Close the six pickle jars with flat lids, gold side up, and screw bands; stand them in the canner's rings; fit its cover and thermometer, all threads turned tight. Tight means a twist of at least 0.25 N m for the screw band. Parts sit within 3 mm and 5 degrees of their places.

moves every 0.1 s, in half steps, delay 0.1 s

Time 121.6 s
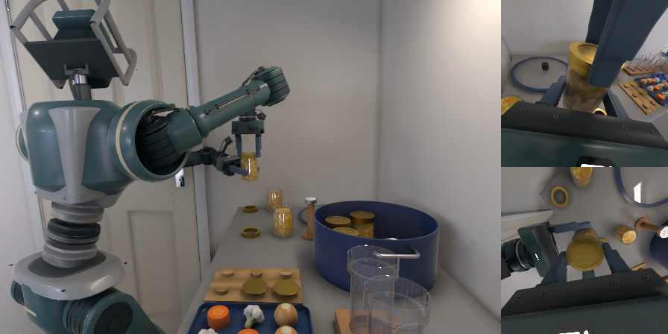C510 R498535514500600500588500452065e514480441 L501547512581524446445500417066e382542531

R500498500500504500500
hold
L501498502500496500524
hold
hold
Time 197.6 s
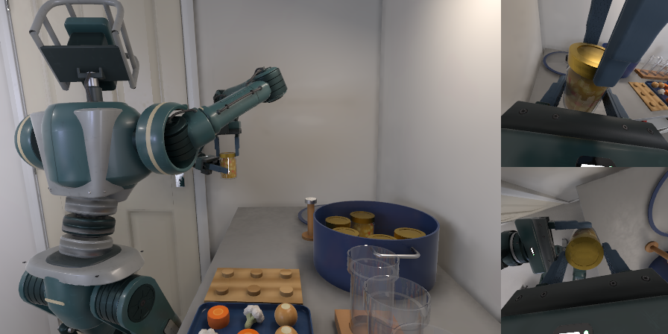C510 R477535530501600500595499467065e515475465 L481547528590525464463499407065e356538542

R498500501501602502500
R500500500500600503500e489480496
R500500500500586503500
R498500501500570500500
R498500501500552500500
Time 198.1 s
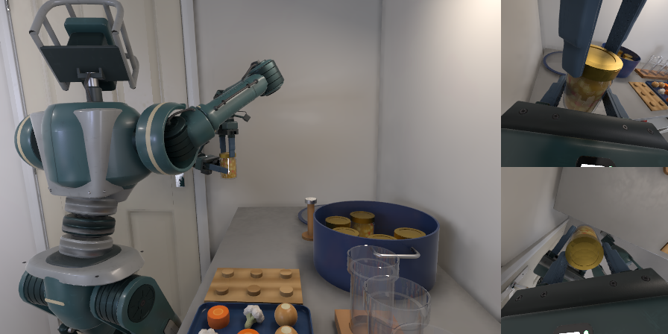C510 R477535530500600500540499408065e512471464 L481547528590524464463500407065e356539542

R498500501500536500500
R500500500501520502500
R500500500501510502500
hold
R498500501
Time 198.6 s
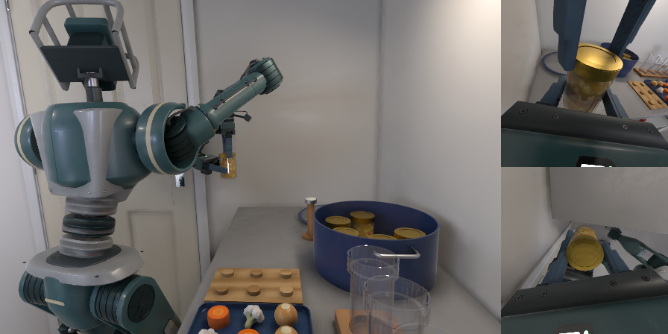C510 R477535530500600499525500403064e512470464 L480547528590524463462500408065e356539541

B500500499
B500500489
B499501471
B498501454
B498502447
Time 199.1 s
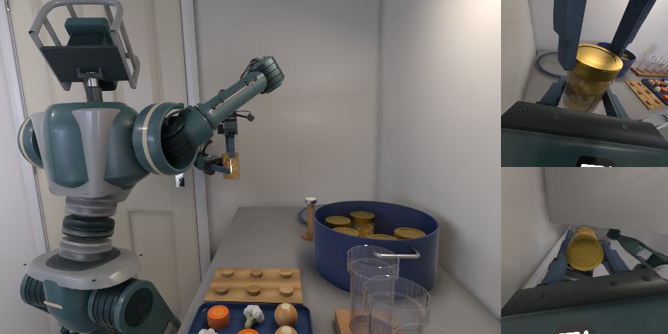C510 R483535523500600499518499402064e513470455 L486547522587524456455500411065e363539544

B498502450
B499501463
B499500482
hold
hold
